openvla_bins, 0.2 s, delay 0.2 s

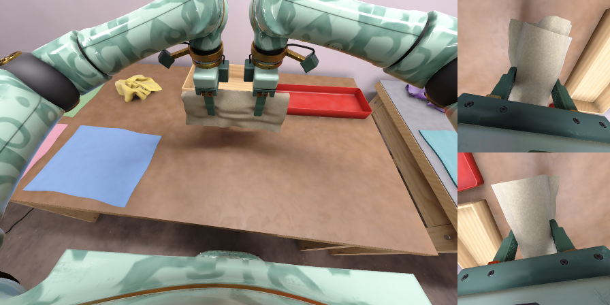R 81 -135 449, 2 47 88, -9 88 -47, 53. L -44 -141 456, 1 46 89, 8 -89 46, 58. Base. Camera 481, 0 -54 -84

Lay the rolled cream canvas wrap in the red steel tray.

128 128 128 128 128 128 117 128 128 128 129 128 127 128 128 128 128
